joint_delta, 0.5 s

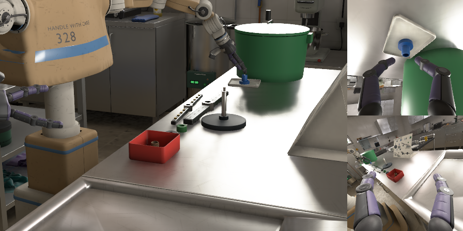R joints -4 69 23 70 -81 55 128, 371 -460 224, 56 82 -14, 75 -57 -34, 126, tips 0 -74 146, 0 74 147. L joints 96 93 -115 68 -40 -6 22, 319 797 69, 40 40 -83, -71 71 0, 43, tips 0 30 146, 0 -30 146. Torso joints 578. Base. Camera 1250 -1435 585, -47 83 -29, 87 49 0

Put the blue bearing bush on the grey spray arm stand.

R499500501500500500500500 L428440443429601561556486t500493500i500507500 B500500500
